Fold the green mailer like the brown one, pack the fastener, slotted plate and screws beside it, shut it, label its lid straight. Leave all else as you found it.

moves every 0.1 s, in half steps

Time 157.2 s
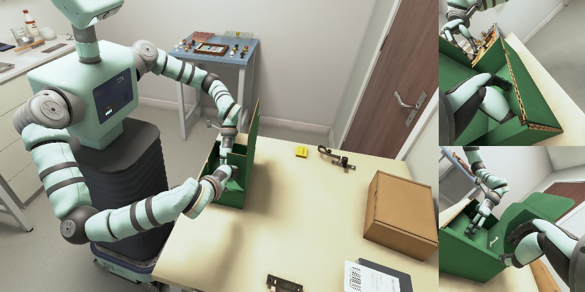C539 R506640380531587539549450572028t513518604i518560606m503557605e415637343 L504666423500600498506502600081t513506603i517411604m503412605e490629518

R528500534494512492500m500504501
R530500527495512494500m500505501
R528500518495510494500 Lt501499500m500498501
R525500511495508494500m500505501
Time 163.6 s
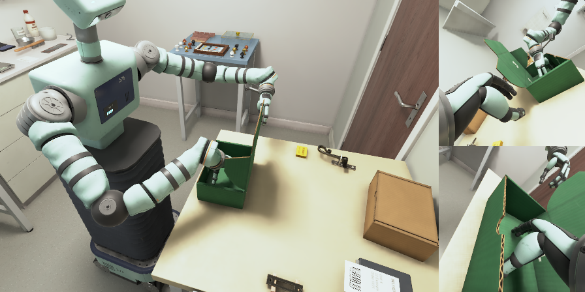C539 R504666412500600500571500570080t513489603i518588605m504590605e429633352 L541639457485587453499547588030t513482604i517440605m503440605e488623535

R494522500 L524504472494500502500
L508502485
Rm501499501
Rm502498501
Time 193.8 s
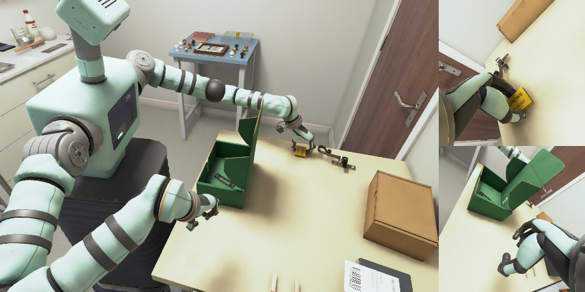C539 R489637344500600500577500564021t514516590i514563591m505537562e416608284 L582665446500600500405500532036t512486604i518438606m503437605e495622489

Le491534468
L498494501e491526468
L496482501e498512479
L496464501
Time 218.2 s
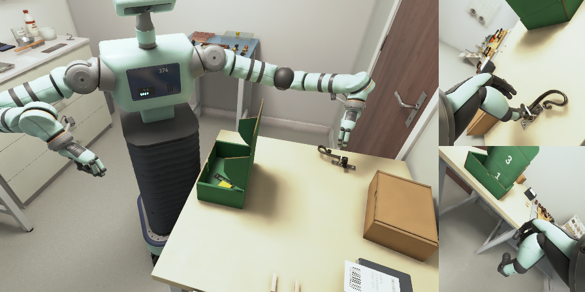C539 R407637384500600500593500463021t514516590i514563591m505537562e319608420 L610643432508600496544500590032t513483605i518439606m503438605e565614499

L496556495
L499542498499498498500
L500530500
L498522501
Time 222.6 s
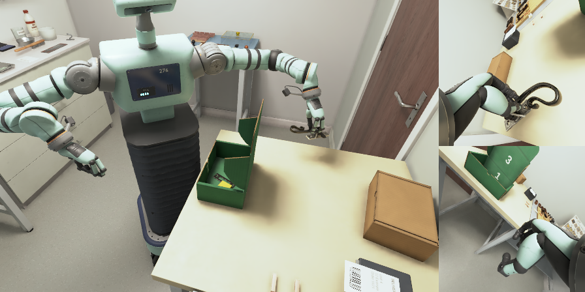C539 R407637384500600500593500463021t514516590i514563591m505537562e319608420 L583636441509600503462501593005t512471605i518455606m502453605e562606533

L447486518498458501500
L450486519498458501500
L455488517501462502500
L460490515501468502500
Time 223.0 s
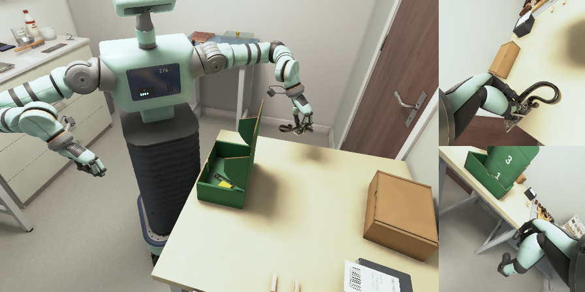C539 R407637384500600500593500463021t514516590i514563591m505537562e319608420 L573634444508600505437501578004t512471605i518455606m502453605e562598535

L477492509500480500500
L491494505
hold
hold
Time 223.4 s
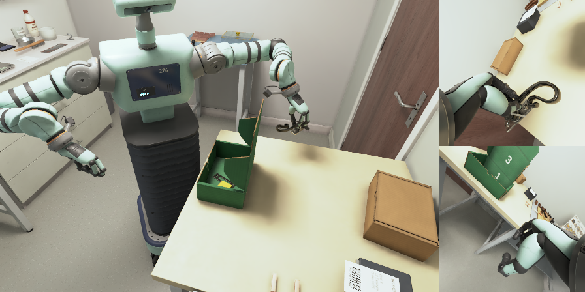C539 R407637384500600500593500463021t514516590i514563591m505537562e319608420 L571634445508600505433501574004t513471605i518455606m502453605e562595534

L498494501
L499494498501500502500
B500499501
L497496497 B500499503
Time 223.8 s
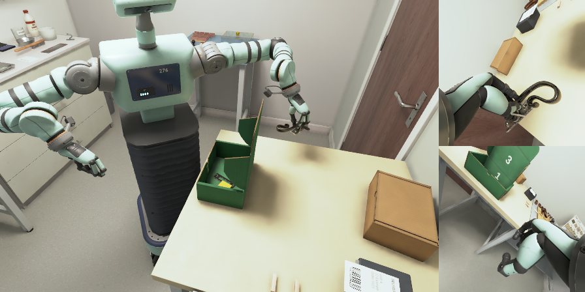C539 R407637384500600500593500463021t514516590i514563591m505537562e319608419 L571634445507600506432500574004t513470605i518455606m502453605e562594534

L499494496500502500500 B500498504
L500494494 B500497504
L499496493499502498500 B500497505
L498494491499502498500e504502489 B500497507
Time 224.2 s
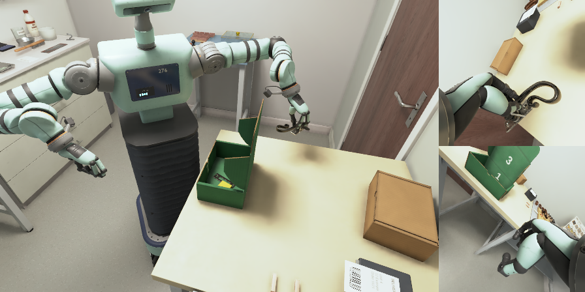C539 R407637383500600500593500464021t514516590i514563591m505537562e319608418 L571634445507600506432501574004t513471605i518455606m502453605e561593534

L501494492500504500500e504500489 B500496508
L502496490500504500500e504490489 B500495508
L500496487500504500500 B500495509
L500494484500504500500 B500494510
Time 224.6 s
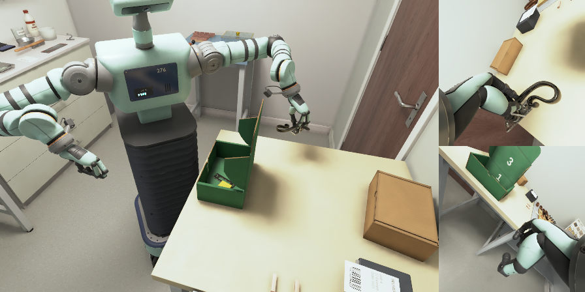C539 R409637382500600500594500467021t514516590i514563591m505537562e319608414 L571634445507600506433500574004t513470605i518455606m502453605e559592534

L500494484500504500500 B500494511
L500494482500506500500 B500494512
L503496482500506500500 B500493513
L503496482499506498500 B500492514
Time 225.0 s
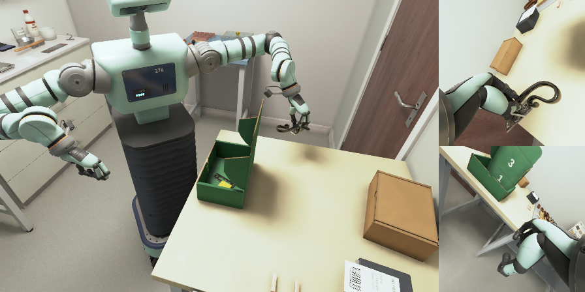C539 R410637380500600500595500470021t514516590i514563591m505537562e320608409 L571634445507600506433500574004t513470605i518455606m502453605e556588534

L500494479499506498500 B500492515
L502492477500506500500e508494478 B500492516
L505494478500506500500e509504479 B500491516
L503496476500506500500e510518478 B500490517
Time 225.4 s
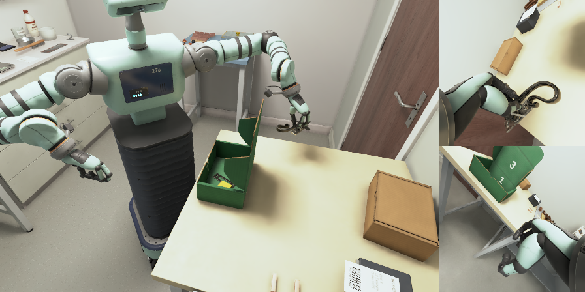C539 R412636378500600500597500475021t514516590i514563591m505537562e320608402 L571634445507600506433500574004t513470605i518455606m502453605e552587534

L502494475499506498500e512528474 B500490518
L502494472499508498500e511532475 B500490519
L504494471498508501500e511532473 B500490519
L502496472500508500500e511532467 B500489520
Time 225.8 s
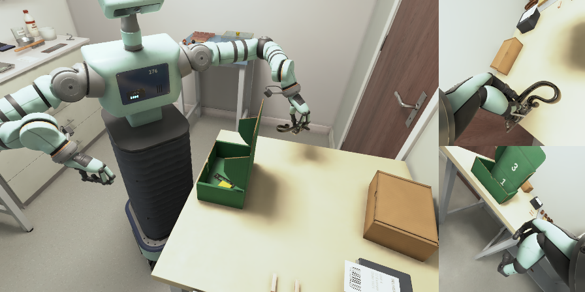C539 R415637375500600500598500481021t514516590i514563591m505537562e322608395 L571634445506600506432500574004t513470605i518455606m502453605e548594534

L504494471500508500500e510528468 B500489520
L503496469500508500500 B500489521
L501496467499510498500 B500489521
L504496468499510498500t507463478i497528484 B500488522
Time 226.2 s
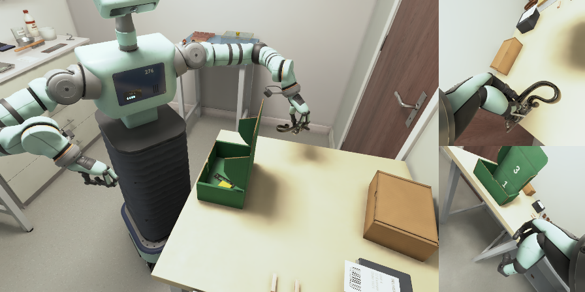C539 R418637373500600500599500487021t514516590i514563591m505537562e324608386 L571634445507600506433500574004t513470605i518455606m502453605e544599533

L506494466500508500500 B500487523
L504494465500508500500 B500487523
L502494465499510498500 B500488523
L502494465499510498500 B500488524
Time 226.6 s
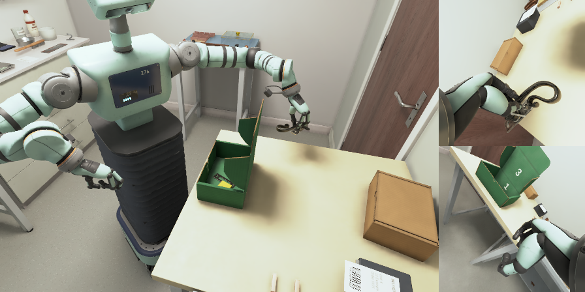C539 R422637370500600500600500494021t514516590i514563591m505537562e327608377 L571634445507600506433500574004t513471605i518455606m502453605e538604532

L504496465500510500500 B500487524
L506496464500510500500 B500486524
L505494462499510498500 B500486524
L502494462499510498500 B500487525
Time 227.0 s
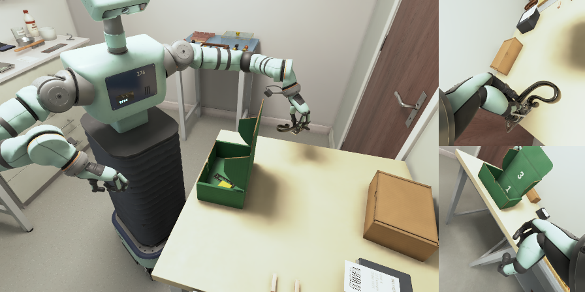C539 R426637367500600500600500502021t514516590i514563591m505537562e331608367 L571634445507600506433500574004t513471605i518455606m502453605e532607529

L503496463500510500500 B500487525
L506496464500510500500 B500487525
L506494464499510498500 B500486525
L505494462499510498500 B500486525
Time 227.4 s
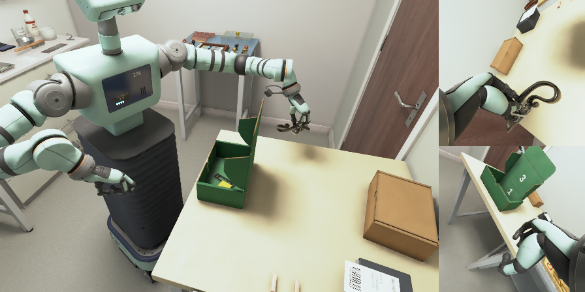C539 R431637365500600500600500509021t514516590i514563591m505537562e335608358 L571634445507600506433500574004t513471605i518455606m502453605e525609526

L502494462500510500500 B500487525
L503494463500508500500 B500487524
L506496464499508498500 B500486524
L505496462499510498500 B500486525
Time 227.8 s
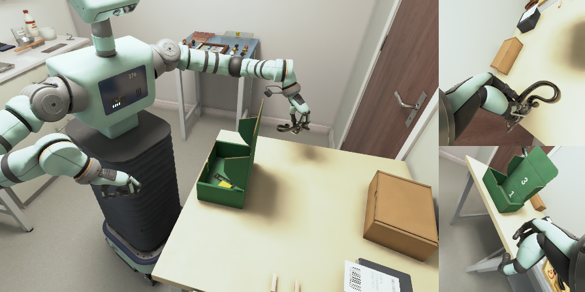C539 R435637363500600500599500517021t514516590i514563591m505537562e341608349 L571634445506600506432500574004t513471605i518455606m502453605e519610523

L503494463500510500500 B500487525
L503494463500510500500 B500487524
L504494465499510498500 B500487524
L504494465499510498500 B500487523
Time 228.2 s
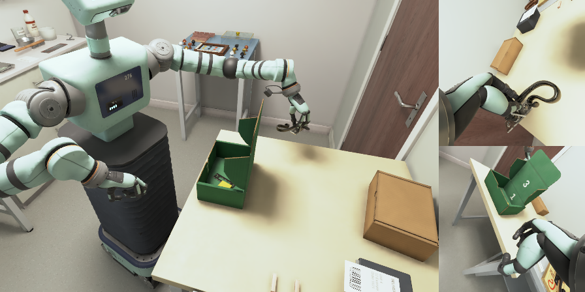C539 R440637362500600500597500524021t514516590i514563591m505537562e347608340 L571634445506600505433500574004t513471605i518455606m502453605e513610519

L504494465502508499500 B500488523
L503496466502508499500 B500488523
L504496468499510498500 B500488522
L504496468499510498500 B500488522
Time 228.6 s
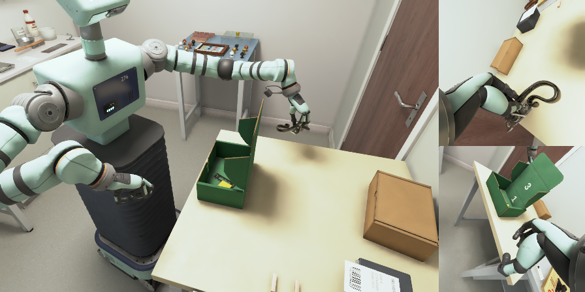C539 R444637360500600500595500531021t514516590i514563591m505537562e353608332 L571634445507600506433500574004t513471605i518455606m502453605e508610515

L503494469500508500500 B500488521
L503494469500508500500 B500488521
L503494469500508500500 B500489520
L502494472499508498500 B500490520
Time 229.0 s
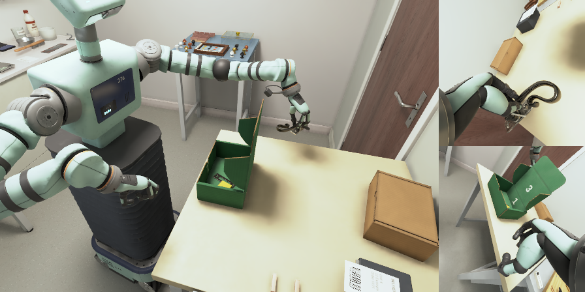C539 R447637360500600500593500536021t514516590i514563591m505537562e359608326 L571634445506600506433500574004t513471605i518455606m502453605e503609510

L502496475499506498500 B500490519
L502496475500506500500 B500490518
L502494475500508500500 B500490518
L502494475500508500500 B500491517
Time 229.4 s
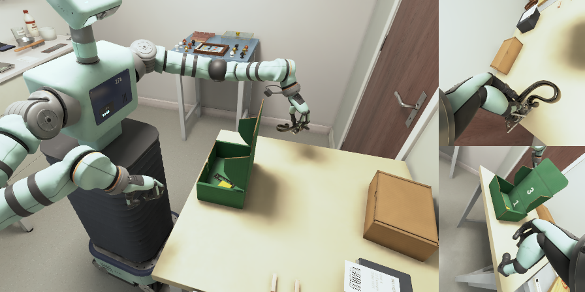C539 R452637359500600500591500542021t514516590i514563591m505537562e364608320 L571634446506600506433500574004t513471605i518455606m502453605e499608506

L502494477499506498500 B500491516
L502496477499506498500 B500491515
L502494480500506500500 B500492515
L499494480502504499500 B500493514
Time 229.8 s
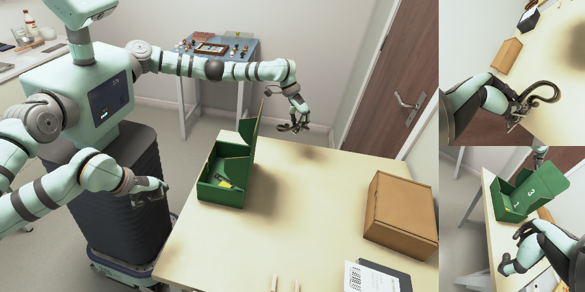C539 R454637359500600500589500546021t514516590i514563591m505537562e369608316 L571634446506600506432500574004t513471605i518455606m502453605e495606503

L501494483502504499500 B500493513
L501494483500504500500 B500493512
L500496484500504500500 B500494511
L498496486499504498500 B500495510
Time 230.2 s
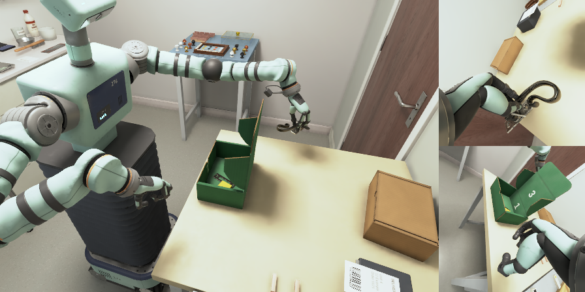C539 R457637359500600500587500549021t514516590i514563591m505537562e374608313 L571634445507600506432500573004t513471605i518455606m502453605e493604499

L498494488499504498500 B500495509
L499494493500504500500 B500496508
L499496493 B500496507
L499496493500502500500t506463478i497529483 B500496506
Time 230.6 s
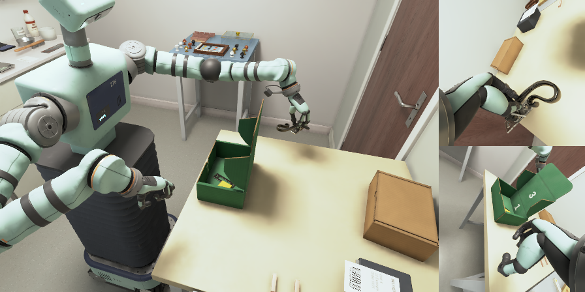C539 R458637359500600500586500551021t514516590i514563591m505537562e376608311 L571634446507600506432500573004t513471605i518455606m502453605e491603497

L498494494 B500497505
L498494494500502500500 B500498504
B500498503
L497496500 B500499503
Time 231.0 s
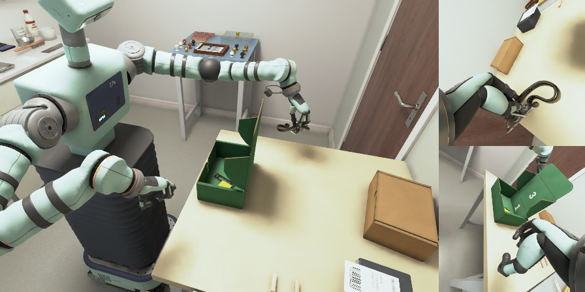C539 R459637359500600500585500552021t514516590i514563591m505537562e378608309 L571634446506600506432500573004t513471605i518455606m502453605e490602495

hold
L496494501
hold
hold
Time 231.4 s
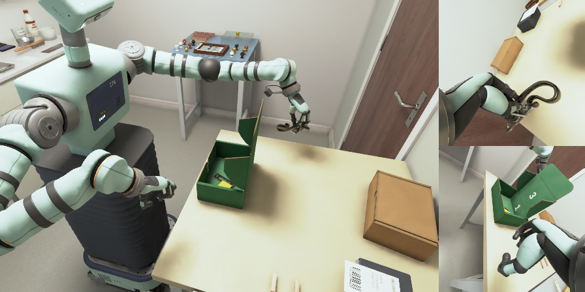C539 R459637359500600500585500553021t514516590i514563591m505537562e378608309 L571634446506600506432500573004t513471605i518455606m502453605e490602495

L488482505
L475470508500498500500
L455470517500494500500
L433476526500492500500
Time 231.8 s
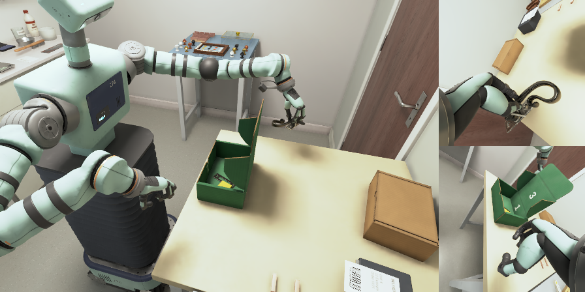C539 R459637359500600500585500553021t514516590i514563591m505537562e378608309 L566630447507600506430500572004t513471605i518455606m502453605e490605502

L418484533500492500500
L409490535500492500500
L408494533500494503500
L408494533500494503500
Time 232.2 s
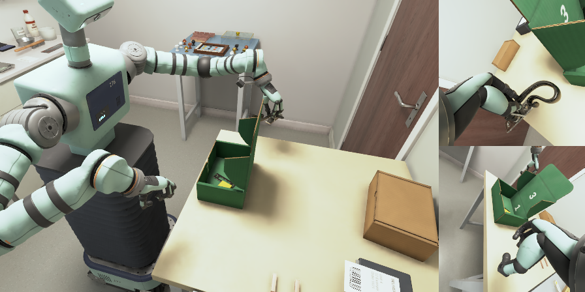C539 R459637359500600500585500553021t514516590i514563591m505537562e378608309 L545628455507600506426501567004t513471605i518455606m502453605e485610521

L409494535501492502500
L409494532501492502500
L407492523500492503500
L406494509500492503500
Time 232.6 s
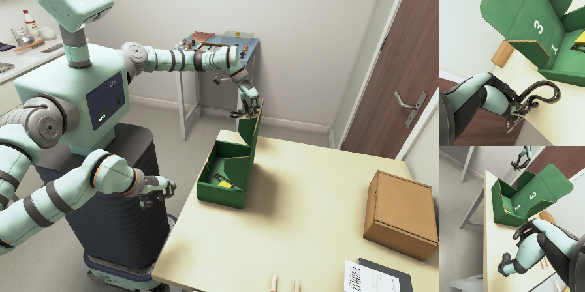C539 R459637359500600500585500553021t514516590i514563591m505537562e378608309 L526627460507600506422501563004t513471605i518455606m502453605e479610535

L407496489501492502500
L412494470501492502500
L417496455500492503500
L424498444500492503500
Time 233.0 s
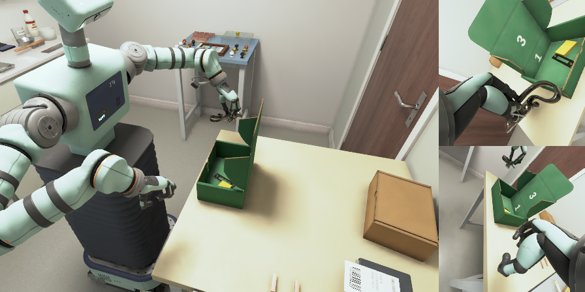C539 R459637359500600500585500553021t514516590i514563591m505537562e378608309 L507627453506600507418501558004t513471605i518455606m502453605e479606536

L441498430501492502500e537492429
L457498418500492500500
L469500411500492500500
L482502410498492501500
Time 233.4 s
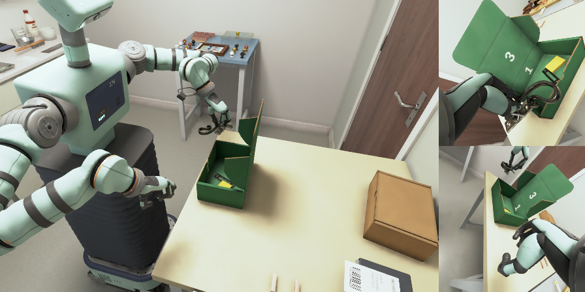C539 R459637359500600500585500553021t514516590i514563591m505537562e378608309 L499628434505600508415500553004t513471605i518455606m502453605e487603518

L499508412498492501500
L516518416500492500500
L530532430499492498500e499536428
L536548446499492498500
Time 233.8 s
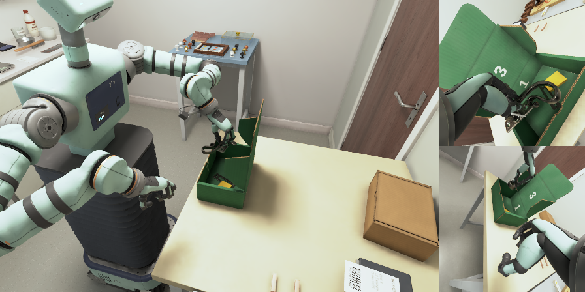C539 R459637359500600500585500553021t514516590i514563591m505537562e378608309 L503635417504600509412500547004t513471605i518455606m502453605e490605499

L535568467499492498500
L527578485497492500500
L519570497497494500500
L510554502499496498500
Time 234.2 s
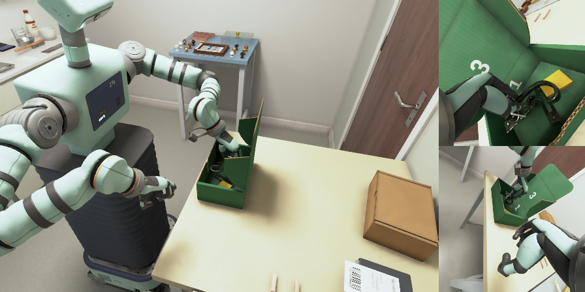C539 R459637359500600500585500553021t514516590i514563591m505537562e378608309 L509650413504600508409500542004t513471605i518455606m502453605e487616494

L505538503
L503528503499498498500
L501522502
L501520502500498500500
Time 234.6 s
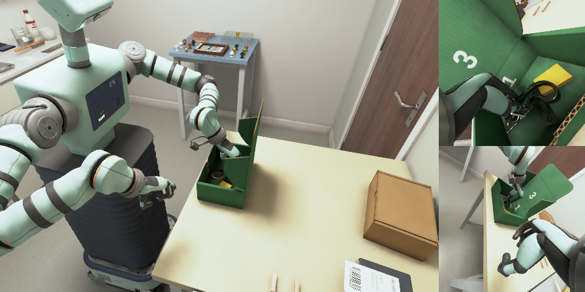C539 R459637359500600500585500553021t514516590i514563591m505537562e378608309 L509658413504600508409501541004t513471605i518455606m502453605e485620494

L500510503
hold
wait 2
L500496503
L500496506
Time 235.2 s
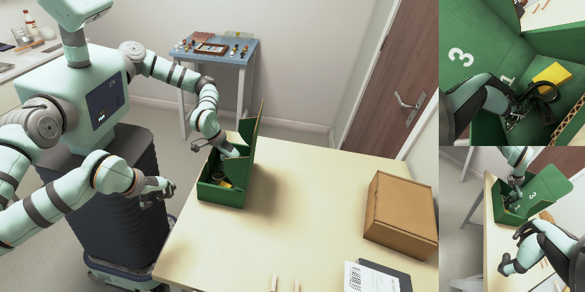C539 R459637359500600500585500553021t514516590i514563591m505537562e378608309 L510659413504600508409500540004t513471605i518455606m502453605e485621494

L500496506
hold
hold
Rt500500501i500501502m500500501
Rt500496507i500506508m499501510
